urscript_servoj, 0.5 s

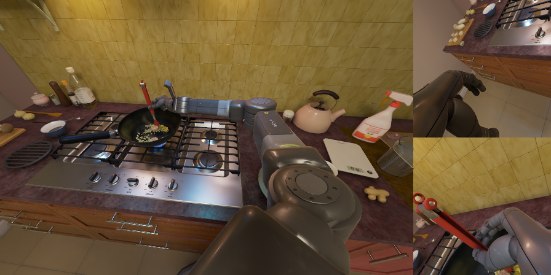R joints 75 54 -84 75 28 -19 138, 706 -340 188, 67 64 -37, 67 -74 -5, 7, tips 15 35 124, 23 56 125, 6 57 124, -10 43 56, -22 42 51. L joints 90 79 -75 133 71 -80 55, 384 292 224, 0 0 -100, -100 0 0, 68, tips 15 -5 125, 24 -88 125, 7 -89 126, -10 -41 66, -22 -39 59. Torso joints 379. Base. Head -46 42. Camera 51 -61 568, 52 -53 -67, -72 -70 0
servoj([1.3141, 0.9475, -1.4729, 1.3092, 0.4850, -0.3377, 2.4153]) # right
rq_move(238) # right
set_thumb([0.015, 0.035, 0.124]) # right
set_index([0.023, 0.056, 0.125]) # right
set_middle([0.006, 0.057, 0.124]) # right
set_ring([-0.010, 0.043, 0.056]) # right
set_little([-0.022, 0.042, 0.051]) # right
servoj([1.5787, 1.3736, -1.3043, 2.3238, 1.2305, -1.3896, 0.9640]) # left
rq_move(74) # left
set_thumb([0.015, -0.005, 0.125]) # left
set_index([0.024, -0.088, 0.125]) # left
set_middle([0.007, -0.089, 0.126]) # left
set_ring([-0.010, -0.041, 0.066]) # left
set_little([-0.022, -0.039, 0.059]) # left
set_torso([0.379])
set_base([0.000, 0.000, 0.0000])
set_head([-0.8009, 0.7322])

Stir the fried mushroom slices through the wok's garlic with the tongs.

servoj([1.2084, 1.0037, -1.3671, 1.5979, 0.2829, -0.5507, 2.5807]) # right
rq_move(255) # right
set_thumb([0.018, 0.050, 0.119]) # right
set_index([0.022, 0.049, 0.122]) # right
set_middle([0.006, 0.050, 0.121]) # right
set_little([-0.021, 0.042, 0.051]) # right
servoj([1.5758, 1.3717, -1.3068, 2.3214, 1.2266, -1.3872, 0.9640]) # left
set_thumb([0.015, -0.006, 0.125]) # left
set_middle([0.007, -0.090, 0.126]) # left
set_torso([0.380])
